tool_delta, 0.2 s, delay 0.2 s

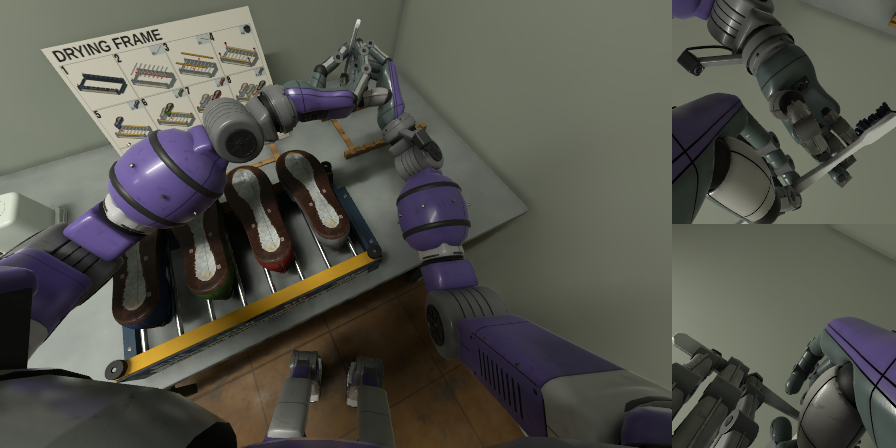R 10 257 447, -94 -25 22, 31 -42 85, 13, tips 17 27 107, 17 67 108, 6 44 74, -10 40 66. L 22 225 416, 38 -36 85, -90 -36 25, 0, tips 15 -38 124, 22 -52 125, 4 -52 125, -13 -51 121. Base. Head 6 63. Camera 536, 0 89 45, 100 0 0

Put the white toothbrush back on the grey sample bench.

R500500499500500500496t500504500i500496500m500500500r500500500 L500500500t503465481i497524487m500507496r501504498 B500500500 E500500
